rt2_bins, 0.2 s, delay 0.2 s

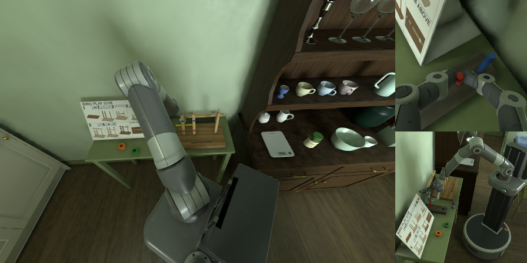R 588 -393 913, 64 -1 -77, -3 -100 0, 5, tips 0 -17 175, 30 119 162, 0 11 177, -30 120 161. Base. Head -62 52. Camera -25 90 1693, 29 -54 -79, -88 -47 0

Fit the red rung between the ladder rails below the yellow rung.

0 128 128 146 128 128 128 255 128 128 128 128 124 130 128 128 128 128 124 130 128 128 128 128 128
